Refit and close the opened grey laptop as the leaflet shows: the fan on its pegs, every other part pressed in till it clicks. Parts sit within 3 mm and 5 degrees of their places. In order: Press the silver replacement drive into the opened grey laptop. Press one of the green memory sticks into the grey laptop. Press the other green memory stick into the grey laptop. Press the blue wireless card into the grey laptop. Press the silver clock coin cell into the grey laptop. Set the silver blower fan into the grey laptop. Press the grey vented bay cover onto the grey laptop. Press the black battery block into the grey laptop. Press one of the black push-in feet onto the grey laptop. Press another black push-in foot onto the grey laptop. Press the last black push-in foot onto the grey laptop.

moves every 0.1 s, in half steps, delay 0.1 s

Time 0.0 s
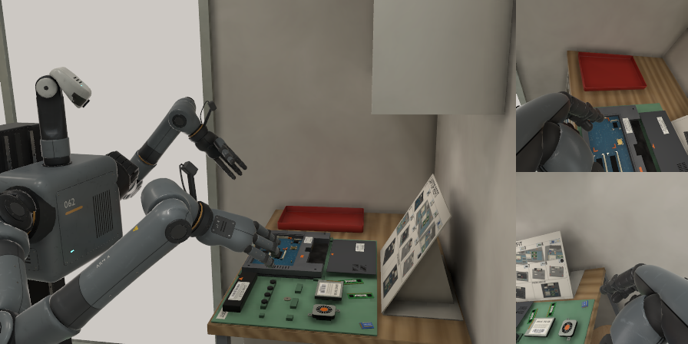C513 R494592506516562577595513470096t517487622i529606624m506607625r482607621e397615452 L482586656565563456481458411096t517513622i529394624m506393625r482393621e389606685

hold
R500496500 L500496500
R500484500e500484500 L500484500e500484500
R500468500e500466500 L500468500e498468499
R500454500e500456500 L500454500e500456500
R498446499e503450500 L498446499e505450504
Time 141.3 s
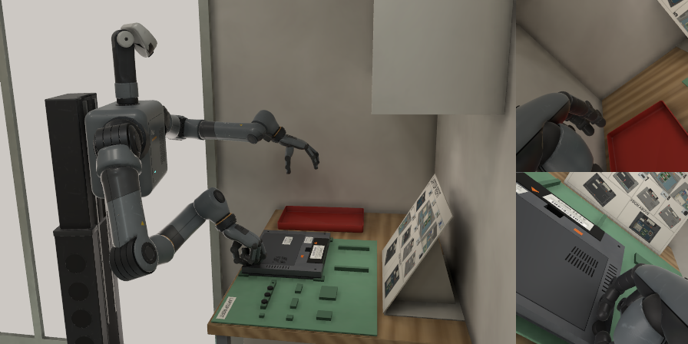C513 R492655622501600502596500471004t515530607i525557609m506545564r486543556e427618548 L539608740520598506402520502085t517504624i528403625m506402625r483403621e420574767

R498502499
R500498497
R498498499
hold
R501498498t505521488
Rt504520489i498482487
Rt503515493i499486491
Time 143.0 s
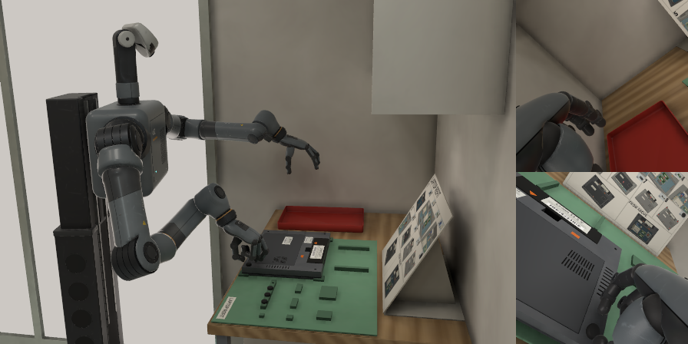C513 R492651622500600502596500471011t517526608i526565610m506543570r487542561e427617548 L539608740519598506402519502085t517504624i528403625m506402625r483403621e420573767

R526476445501504496500r500499504
R535482422501504496500t501500500r500499503
R541494411500504497500m500500501
R542504409498506499500e482458450
R538514419498506503500
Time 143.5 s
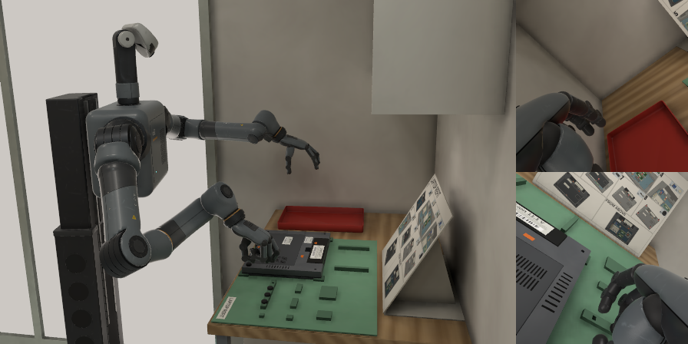C513 R500647603502600502595498468013t517526607i526567609m506544574r487540566e424610538 L539608740519598506402519502085t517504624i528403625m506402625r483403621e420573767

R533520435499504504500
R521526458
R511526476499502502500
R503516490
hold
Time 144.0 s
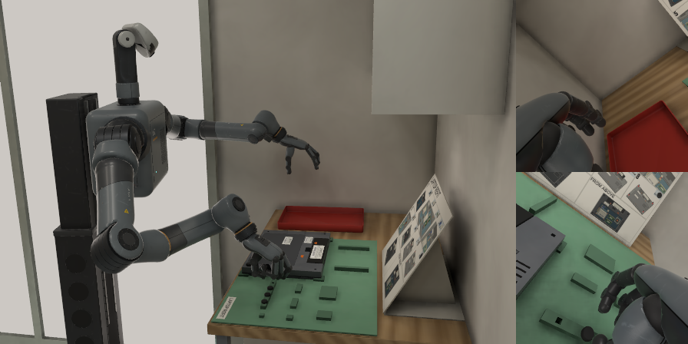C513 R507653590500600501594501465013t518526607i526567609m506544575r487540566e422605531 L539609740519598506402519502085t517504624i528403625m506402625r483403621e420573767

hold
hold
R500512500
R500524500
R500524500
R500518500
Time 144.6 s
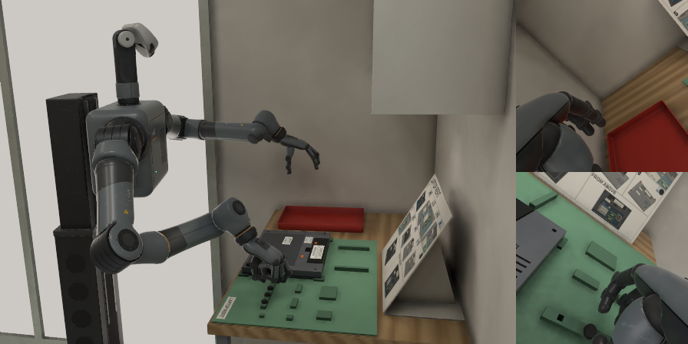C513 R507655590500600501594501465013t518526607i526567609m506544575r487540566e421605532 L539609740519598506402519502085t517504624i528403625m506402625r483403621e420573767

R500514500
R500514500
hold
hold
hold
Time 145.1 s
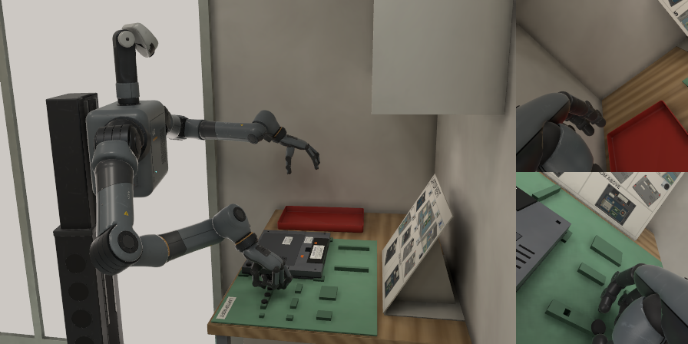C513 R507659590500600501594501465013t518526607i526567609m506544575r487540566e421606533 L539609740519598506402519502085t517504624i528403625m506402625r483403621e420573767

Rt500505500i500495500
hold
Ri500495500
Ri500495500
Ri500495500
Rt500496500i500495500
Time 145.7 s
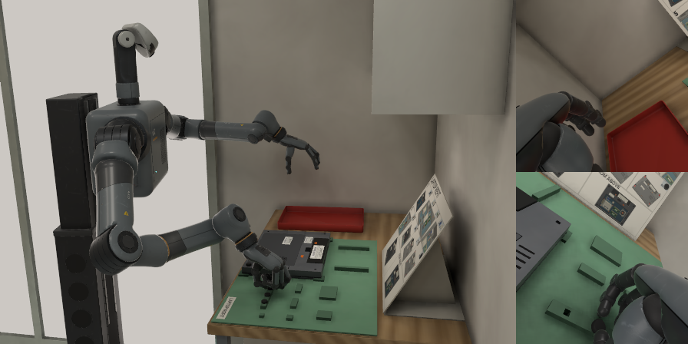C513 R507659590500600501594501465005t518531607i525561609m506544575r487540566e421606533 L539609740519598506402519502085t517504624i528403625m506402625r483403621e420573767

Rt500499500i500499500
Rt500503499i500497498m500500498r500500499
Rm500500497r500500497
Rt500505499i500497499m500500497
Rt501505498i500496498m500500497r500500497
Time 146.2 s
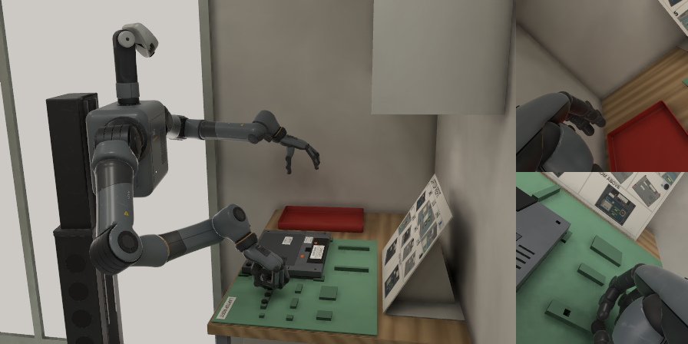C513 R507659590500600501594501465004t517530607i525557608m506544573r487540565e421606533 L539609740519598506402519502085t517504624i528403625m506402625r483403621e420573767

Rt501506498i500495498m500500497r500500497
Rt501507498i499494497m500500497
R500496500m500500497r500500497
R500490500
R502480501500498500500t502507497m500500497r500501497
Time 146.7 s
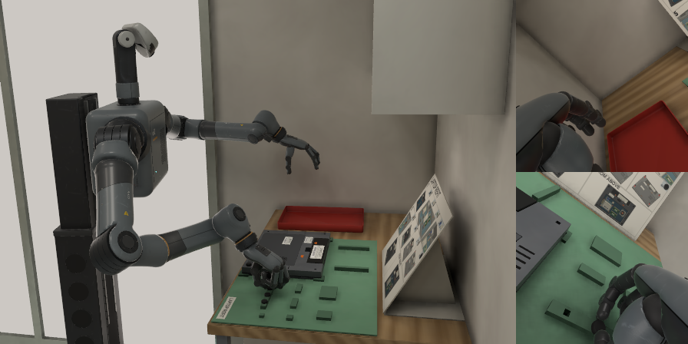C513 R507659590500600501594501465003t517531608i525558609m506544568r487540561e421606533 L539609740519598506402519502085t517504624i528403625m506402625r483403621e420573767

R505472504500496497500e512488491
R520466513501484496500e520484490
R540464527500468493500m500501498r500501499e532482491
R559470541499452492500
R575478550498440489500
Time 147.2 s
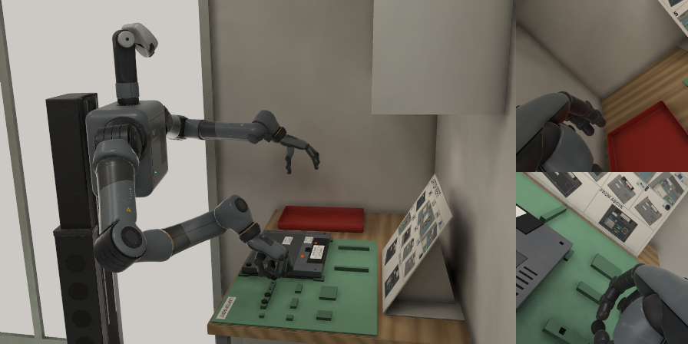C513 R510652593502600501596498473003t517531608i525558609m506544565r487541558e425603531 L539608740519598506402519502085t517504624i528403625m506402625r483403621e420573767

R583488556499432492500
R584494557497430500500
R580498554498436506500
R568502546498446509500
R551508532500460507500
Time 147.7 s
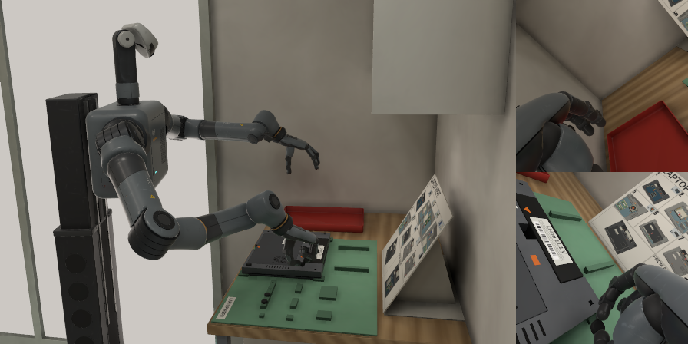C513 R532648608504600501594496535004t517531608i525557609m506545564r487542557e445596533 L539608740519598506402519502085t517504624i528403625m506402625r483403621e420573767

R533512522501474506500
R518512513502484501500
hold
hold
R500500500
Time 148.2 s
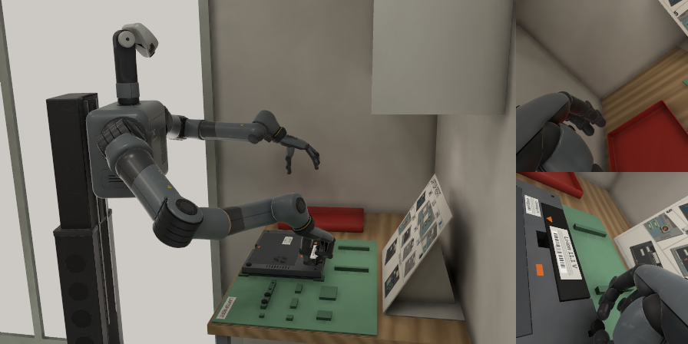C513 R540651613501600501583499555004t517531608i525557609m506545564r487542557e455592537 L539609740519598506402519502085t517504624i528403625m506402625r483403621e420573767

hold
R501504498
R502510497500500503500
R500512497
R500508500
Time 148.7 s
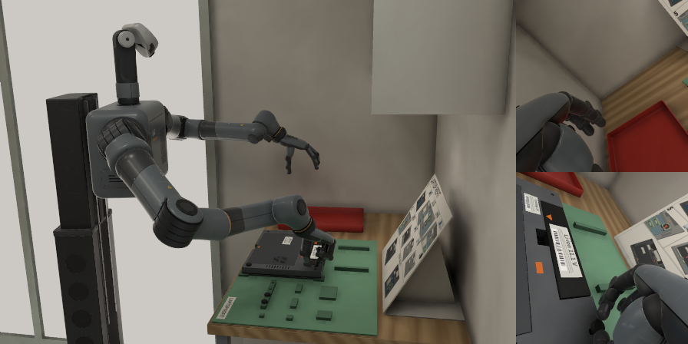C513 R541652613500600501584499555004t517531608i525557609m506545564r487542557e455593537 L539609740519598506402519502085t517504624i528403625m506402625r483403621e420573767

R500508500
R500508500
R500508500
R500506500
R500504500e501496498
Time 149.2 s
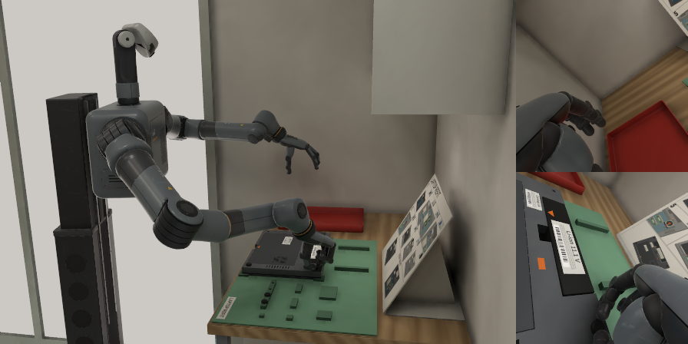C513 R541654613500600501584500555004t517531608i525557609m506545564r487542557e455593538 L539609740519598506402519502085t517504624i528403625m506402625r483403621e420573767

hold
hold
R500506500t502509496i499492496r500501500
R500510500t504515493i499486492m500500501r500500501
R500514500t505522488i499481487
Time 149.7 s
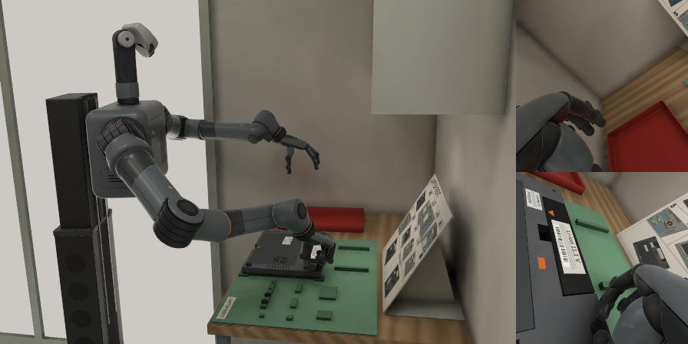C513 R541654613500600501584499555004t517531608i525557609m506545564r486543557e455593538 L539608740519598506402519502085t517504624i528403625m506402625r483403621e420573767

R498520499r500500499
R498522499m500500499
R498524499
R500524500t505523488
R500522500 L504502501
R500516500
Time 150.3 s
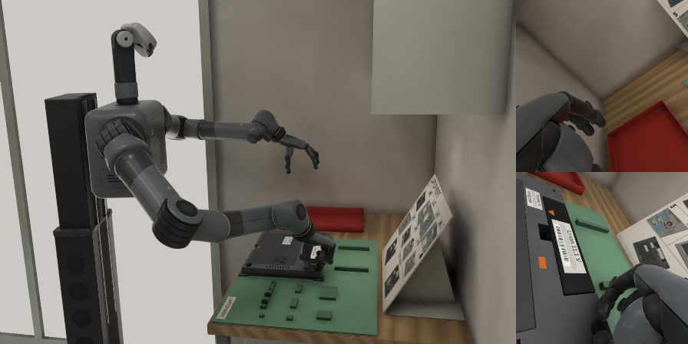C513 R541655613501600501584499555004t516530608i525557608m506545564r486543556e455593538 L539608740520598506402520502085t517504624i528403625m506402625r483403621e420573767

R500510500
R500502500
R500498500
R500498500
R500498500
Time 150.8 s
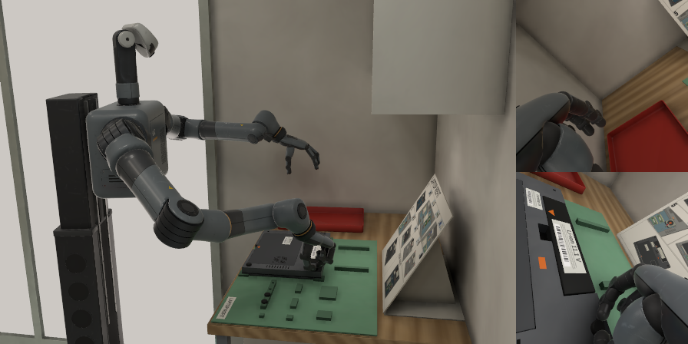C513 R540654613499600501584500555003t516531608i525557609m506545564r486543556e455593538 L539609740519598506402519502085t517504624i528403625m506402625r483403621e420573767

L501500498
R501498498
Rt503517491i499485490
R500500500t501506497i500494497
R500502500t500499500i500501500
Rt500498500
Rt500498500i500503500
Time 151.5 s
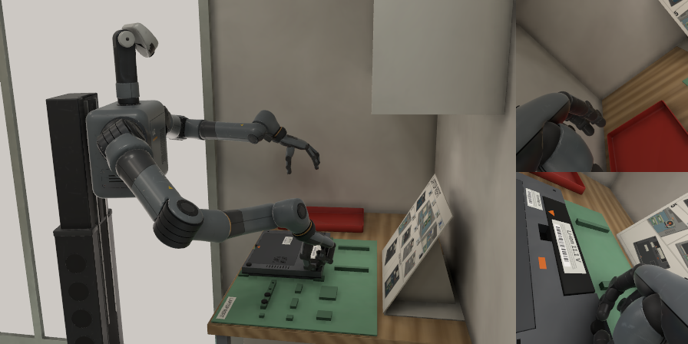C513 R540654613500600501584500555003t517531608i525557609m506545564r486543556e455593538 L539608740519598506402519502085t517504624i528403625m506402625r483403621e420573767

R500500500t500497500i500503500
R500496500t500495500i500507500m500499503r500499502
R500486500i501507500m500500506r500499505
R497476498500502500500t501500500i500503500m500500506r500500506
R485472486501510498500t501500500i500502500m500500506r500499506
R470472473502522494500m500500505r500499505
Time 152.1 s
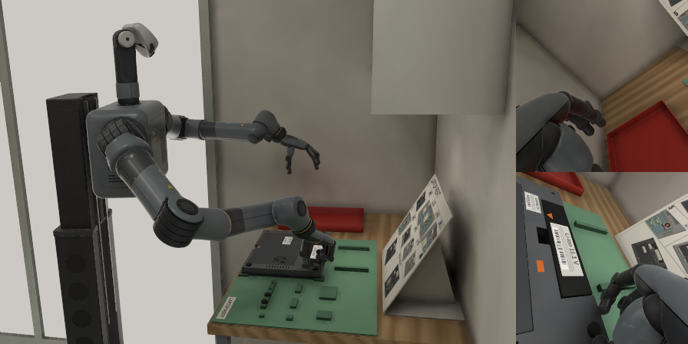C513 R540652613500600501584500554012t517526608i526565609m506544569r487542561e455592537 L539609740519598506402519502085t517504624i528403625m506402625r483403621e421573767

R449478455502538487500t500499499m500500504r500499504
R431482439506550482500
R421490432506556485500
R420496431504560491500m500500501
R420504431502560504500e420508483
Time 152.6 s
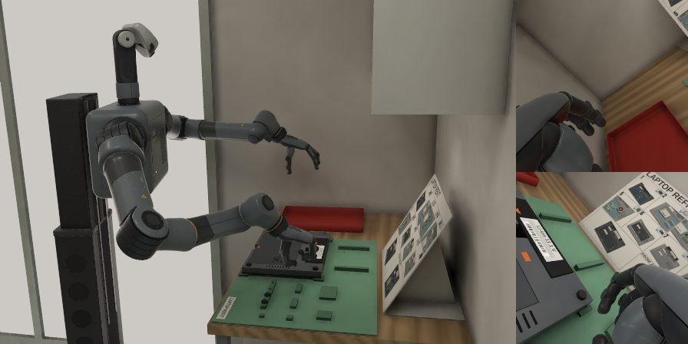C513 R526646600511599503597488521013t517526607i526566609m506544574r487541566e434596528 L539608740519598506402519502085t517504624i528403625m506402625r483403621e421573767

R424510431501560516500e441500486
R435518440501552518500 L499500502
R447524451500542517500
R462526464499530512500
R478524479498518506500 L501500498
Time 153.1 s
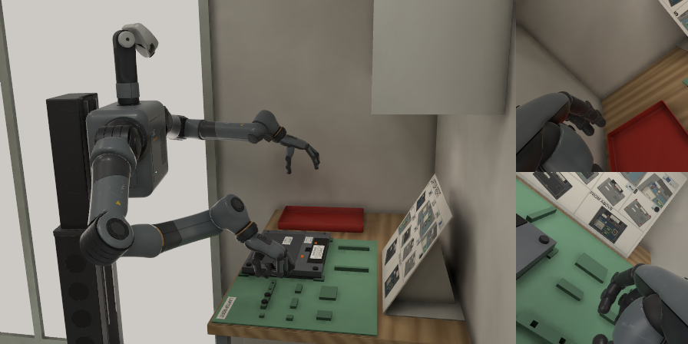C513 R509649585504600502597496476013t517526607i526566609m506544575r487541566e418597525 L539608740519598506402519502085t517504624i528403625m506402625r483403621e420573767

R490518490498508503500
hold
hold
hold
R500512500
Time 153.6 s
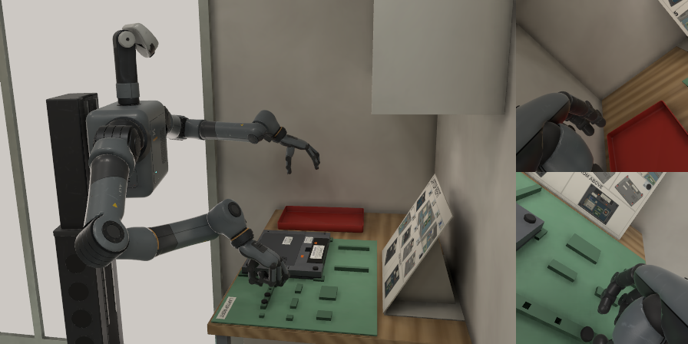C513 R505653581500600501594500465013t517526607i526566609m506544575r487541566e416599526 L539608740519598506402519502085t517504624i528403625m506402625r483403621e420573767

R500524500
R500524500
R500518500
R497516500
R499514502
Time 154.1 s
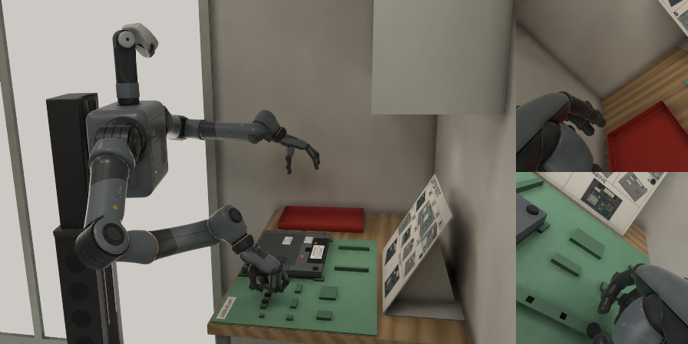C513 R505657581500600500594500465013t517526607i526566609m506544575r487541566e415600527 L539608740519598506402519502085t517504624i528403625m506402625r483403621e420573767

R500508500
hold
hold
Rt500502500i500497499
Rt500505500i500495499
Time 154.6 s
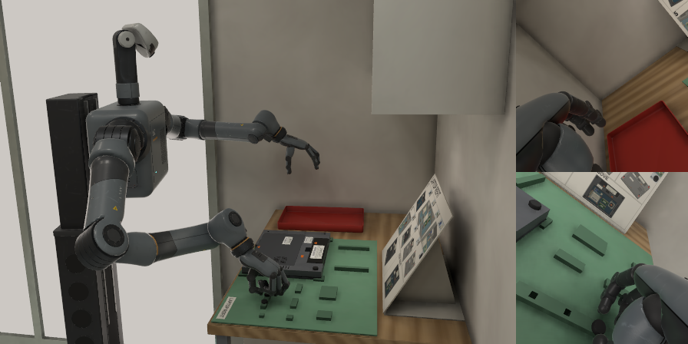C513 R505659581500600501594500465013t517526607i526566609m506544575r487541566e415601527 L539608740519598506402519502085t517504624i528403625m506402625r483403621e420573767

Ri500495500
Ri500495500
Ri500495500
Rt500501500i500495500
Rt500502500
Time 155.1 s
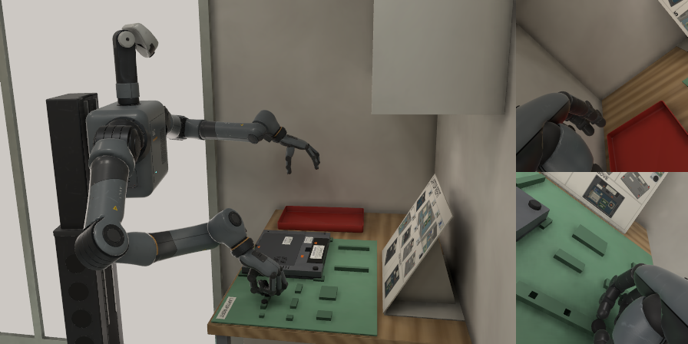C513 R505659581500600501594500465004t517531607i525558609m506544575r487541566e415601527 L539608740519598506402519502085t517504624i528403625m506402625r483403621e420573767

Rt500500499i500499499
Rt501502498i500498498m500500498r500500498
Rt501504498i500495497m500500497r500500497
Rt501505498
Rt501507498i500494497m500500497r500500497
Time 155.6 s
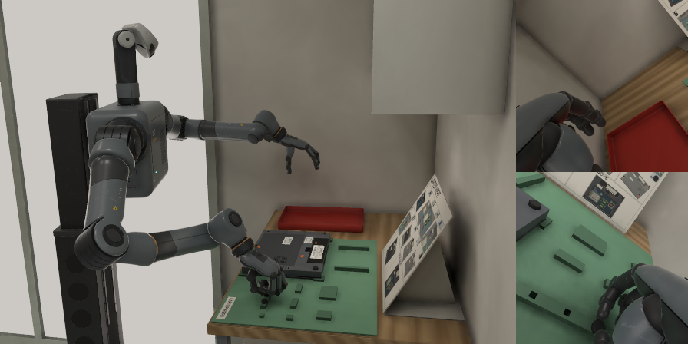C513 R505659581500600501594500465004t517530607i525557609m506544573r487541564e415601527 L539608740519598506402519502085t517504624i528403625m506402625r483403621e420574767

Rm500500497r500500497
Rm500500497
Rm500500497r500500497
Ri499493497m500500497
R500492500
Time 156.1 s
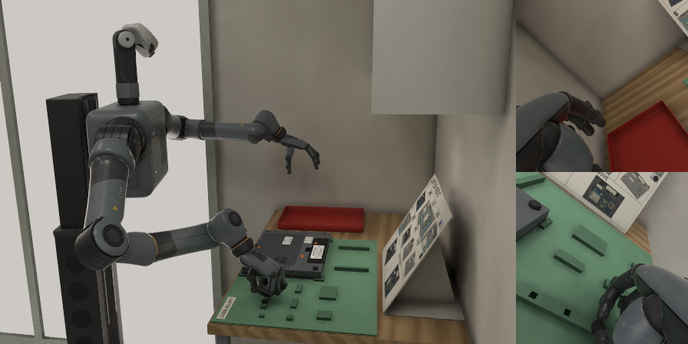C513 R505659581500600501594500465004t517531607i525557609m506544568r487541560e415601527 L539608740519598506402519502085t517504624i528403625m506402625r483403621e420573767

R502484501m500500497r500501498
R504476508500498500500
R509472519501494498500e517496500
R519474541500490493500m500501498r500501499e527506507
R530476564500484487500
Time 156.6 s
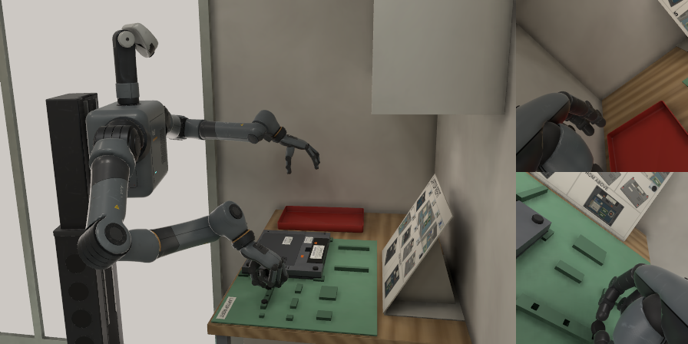C513 R506654584501600501595499468004t517531608i525557609m506544565r487542558e417600527 L539608740519598506402519502085t517504624i528403625m506402625r483403621e420573767

R538480583501478481500
R543484594505476474500
R542488598505476469500
R542492598505474469500e533528537
R543494597507474470500e535522536
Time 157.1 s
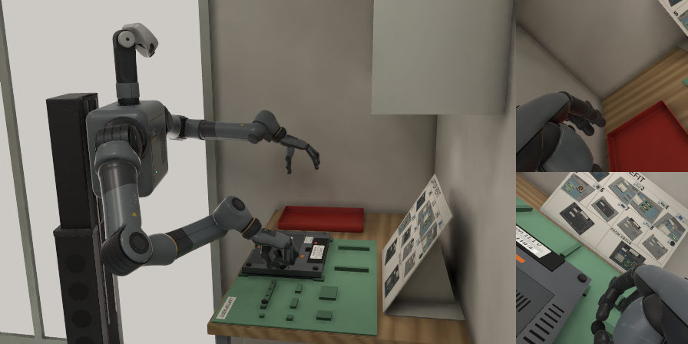C513 R517649607522597505597479487004t517531608i525557609m506545563r486542557e426608535 L539608740519598506402519502085t517504624i528403625m506402625r483403621e420573767

R544496595509474474500e537522540
R545496598507474480500e543520547
R546496599504474485500e552516551
R547498597500474493500e565506553
R547498597497474500500e574498558
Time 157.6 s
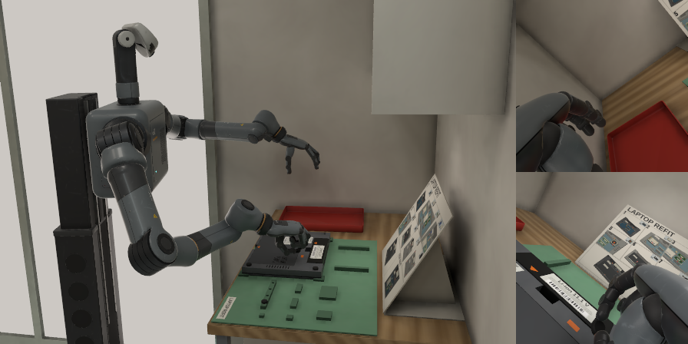C513 R530648634537592516592461508004t517531608i525557609m506545563r486542557e438614547 L539608740519598506402519502085t517504624i528403625m506402625r483403621e420573767

R549496598494476508500e585486563
R551500600489476514500
R552500601485474521500
R552500601481474526500
R551500600480474527500
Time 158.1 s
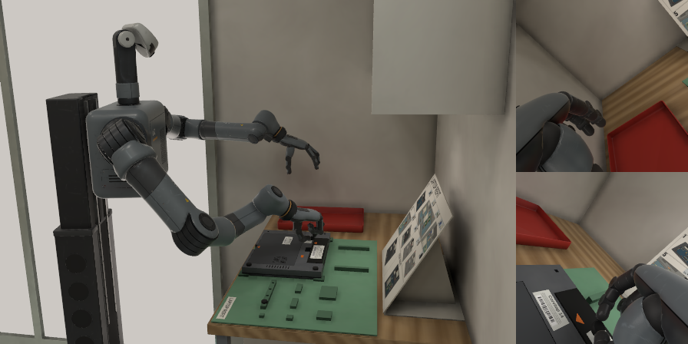C513 R543648660522597513591475533004t517531608i525557609m506545563r486542557e461609566 L539608740519598506402519502085t517504624i528403625m506402625r483403621e420573767

R550502597483474527500
R543504587486478522500
R535504571488482516500
R523506549493488510500
R515506531499492504500
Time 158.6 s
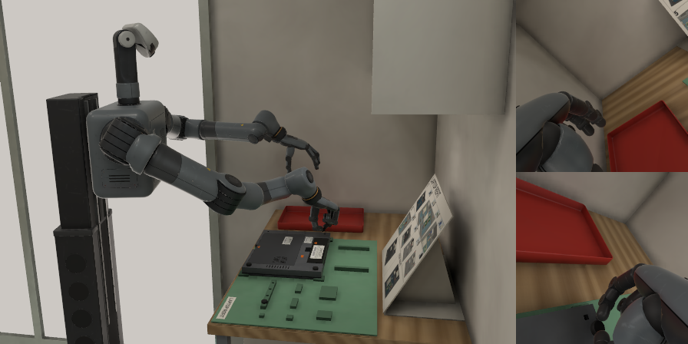C513 R554649683501600501585499553004t517531608i525557609m506545563r486542557e477593596 L539609740519598506402519502085t517504624i528403625m506402625r483403621e420573767

R508506513
hold
hold
R500500500500500500500
hold
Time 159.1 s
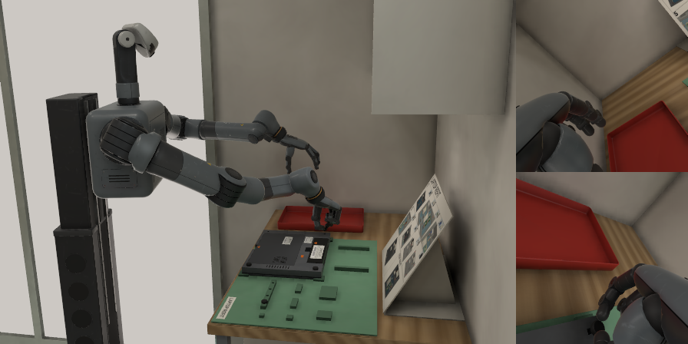C513 R555650685500600501584499555004t517530608i525557609m506545563r486542557e477590603 L539608740519598506402519502085t517504624i528403625m506402625r483403621e420573767

hold
R502506501
R503512502
R503512502
R502510501
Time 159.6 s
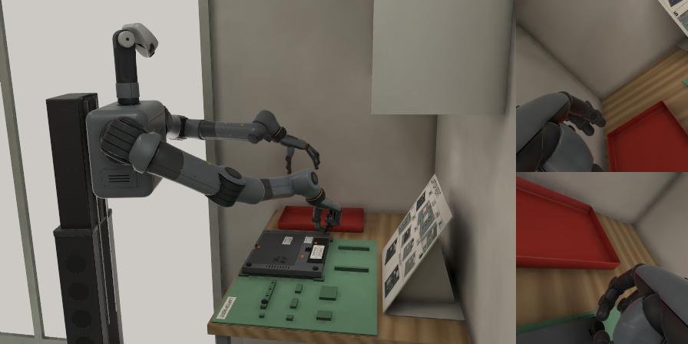C513 R556652686500600501584500555004t517530608i525557609m506545563r486542557e477590604 L539608740519598506402519502085t517504624i528403625m506402625r483403621e420573767

R500508500
R498508499
R498506499
R500508500502500501500
hold
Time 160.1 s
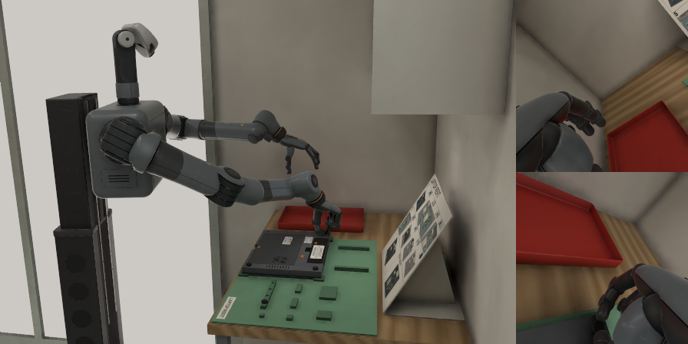C513 R556654686500600501584499555004t517530608i525557609m506545563r486542557e476590605 L539608740519598506402519502085t517504624i528403625m506402625r483403621e420573767

hold
R500506500t503509496i500492495m500500501
R500510500t504516493i499487492m500499502r500500501e502496501
R500514500t505522489i499482487m500499501e502494501
R498518499r500501500e502498501 L502502501
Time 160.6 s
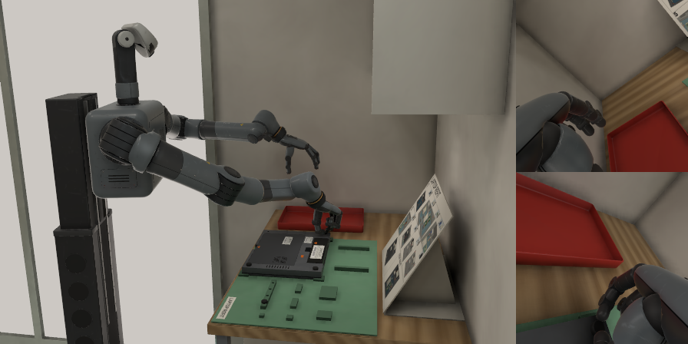C513 R556654686500600502584499555004t517530608i525557609m506545565r486542557e476590606 L539608740520598506402519502085t517504624i528403625m506402625r483403621e420573767

R498522499t505523488i499481487m500500499r500500499e500500503
R500524500r500500499e499498504
Rt504523489m500501499 L503502502
hold
R500516500 L505504504
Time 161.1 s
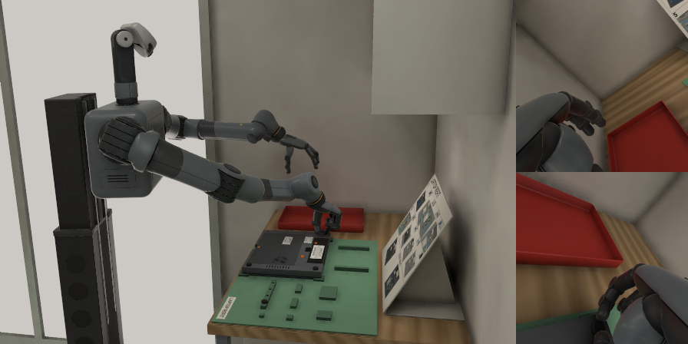C513 R556655686500600502584499555004t516530607i525557609m506545564r486543557e477588606 L539608740520598506402520502085t517504624i528403625m506402625r483403621e420573767

R500510500
R500504500
R500498500
hold
R500498500 L501500498
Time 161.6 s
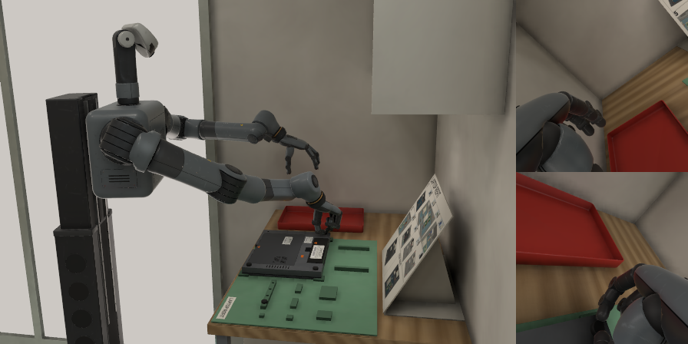C513 R556654686499600502584500555004t516531608i525557609m506545563r486543557e478588605 L539609740519598506402519502085t517504624i528403625m506402625r483403621e420573767

hold
Rt504520489
Rt503515492i499486490
R500500500t501505498i500495497
R500502500t500499500i500501500
Ri500502500
Rt500498500i500503500
R500500500t500497500i500503500
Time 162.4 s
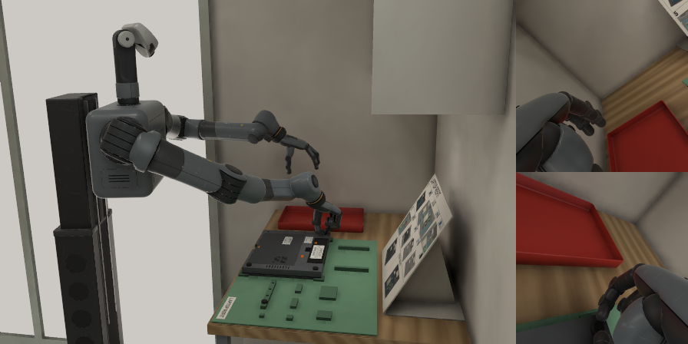C513 R556654686499600502584499555004t516530608i525557610m506545563r486543557e478588604 L539608740519598506402519502085t517504624i528403625m506402625r483403621e420573767

R500496500t500494500i501507500m500499502r500499501
R501484498i501507500m500499505r500499505
R499476494501502498500t501500500i501504500m500500506r500499505
R489476477502508497500t501501499i500503499m500500506r500499505
R477480453504514495500m500500506r500499505
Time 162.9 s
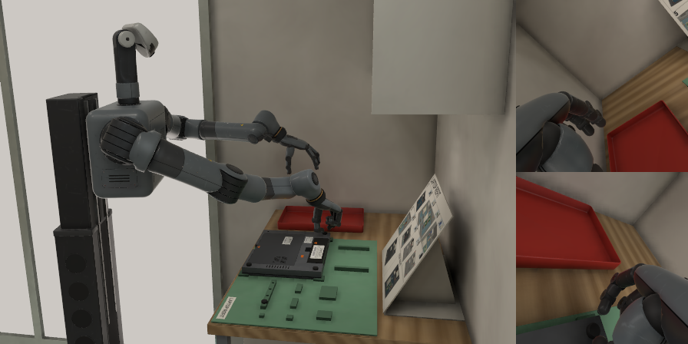C513 R556652686500600502584499554013t517525608i526565610m506544568r487541561e479588603 L539609740519598506402519502085t517504624i528403625m506402625r483403621e420573767

R466484425508520489500m500499505r500499504
R457488406513526482500 L500498497
R450492396517530477500r500500502e446556371
R447492396521530475500r500500501e431554382
R446496398519530477500e417550397
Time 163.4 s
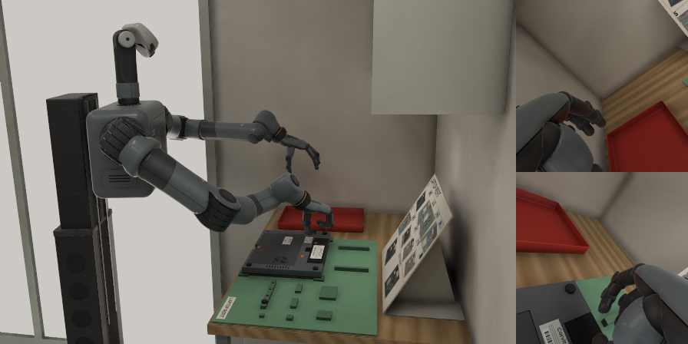C513 R548647669512599509591486539012t517526607i526567609m506544574r487540566e472599574 L539609740519598506402519502085t517504624i528403625m506402625r483403621e420574767

R447500396515530479500e411542412
R449500398515530484500e413530423
R451502399511530488500e417520431
R452502397508532493500e424510439
R452504397504532501500e427502444
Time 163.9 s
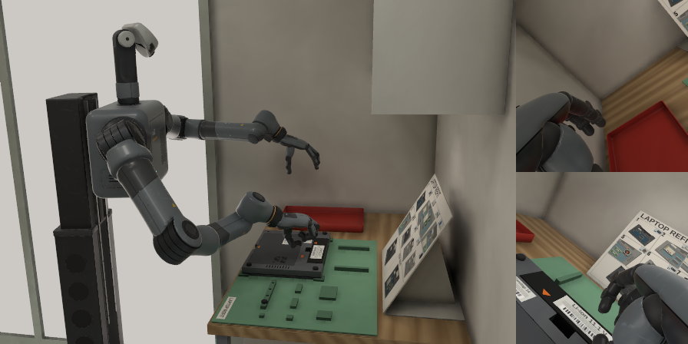C513 R534646639535592518593463506012t517526607i526567609m506543575r487540567e450609550 L539608740519598506402519502085t517504624i528403625m506402625r483403621e420573767

R453504398502530507500e436492448
R453504398500530513500e446484452
R453504398496532519500e452480457
R456506398495532524500e459476462
R458506399494530528500e463474463
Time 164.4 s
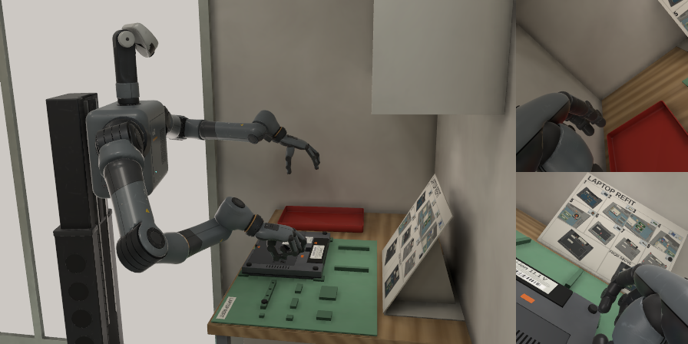C513 R521646612532594510593470479012t517526607i526567609m506543575r487540567e433606536 L539608740519598506402519502085t517504624i528403625m506402625r483403621e420573767

R456508398495530531500e465472464
R456510398497532530500e466468465
R458512399499532529500e465466467
R461516409498528523500e467466471
R465518422499522519500
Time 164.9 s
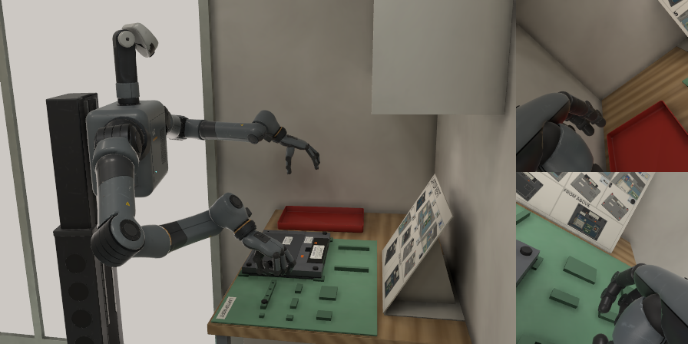C513 R510648587512599502589491456012t517526607i526567609m506543575r487540567e423598526 L539609740519598506402519502085t517504624i528403625m506402625r483403621e420573767

R474520444499516512500
R485518464499512504500
R493512482499506502500
hold
R498502499
